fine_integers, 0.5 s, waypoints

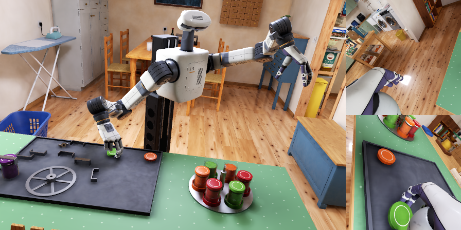R 107 -538 23, 0 0 -100, 100 -7 0, 50, tips 15 15 124, 24 80 125, 6 80 125, -10 40 61, -21 40 55. L 629 -19 414, 0 0 -100, -100 0 0, 96, tips 15 12 123, 21 -106 124, 4 -106 125, -13 -107 122, -28 -104 102. Base. Camera 920 -1146 684, -57 71 -42, 75 65 9
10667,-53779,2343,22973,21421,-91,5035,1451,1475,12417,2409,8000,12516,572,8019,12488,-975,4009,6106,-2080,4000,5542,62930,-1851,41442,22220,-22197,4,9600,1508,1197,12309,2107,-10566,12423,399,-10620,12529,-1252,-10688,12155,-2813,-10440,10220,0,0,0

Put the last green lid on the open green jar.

16586,-50841,4373,22983,21348,51,3535,1677,3690,12012,2284,6875,12354,578,6962,12298,-966,4127,5688,-2097,4060,5244,62930,-1896,41453,22223,-22198,1,9600,1508,1197,12309,2108,-10566,12423,399,-10620,12530,-1252,-10688,12155,-2813,-10440,10220,5,0,2
